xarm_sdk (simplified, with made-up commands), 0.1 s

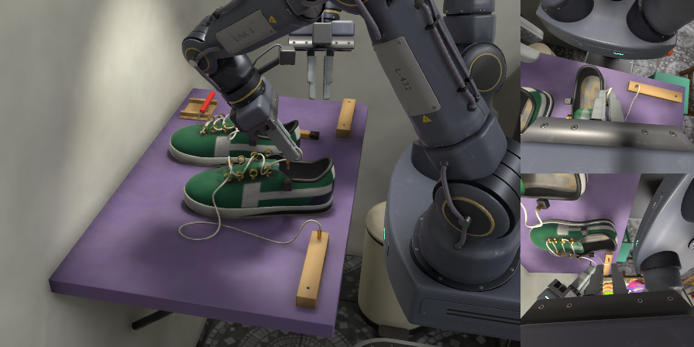R 317 -40 205, -8 45 -89, -98 -18 0, 13. L 348 56 139, -55 -11 -83, -16 99 -2, 5. Base. Camera 210 913 645, 18 -82 -54, -98 -22 0
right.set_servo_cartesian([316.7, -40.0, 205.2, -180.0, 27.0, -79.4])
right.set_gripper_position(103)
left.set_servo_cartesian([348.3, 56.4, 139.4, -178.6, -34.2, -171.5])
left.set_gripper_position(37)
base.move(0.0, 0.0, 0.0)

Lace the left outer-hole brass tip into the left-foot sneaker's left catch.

right.set_servo_cartesian([317.1, -40.3, 205.1, -180.1, 27.1, -79.5])
left.set_servo_cartesian([348.0, 55.9, 127.3, -180.0, -34.9, -169.2])
left.set_gripper_position(0)
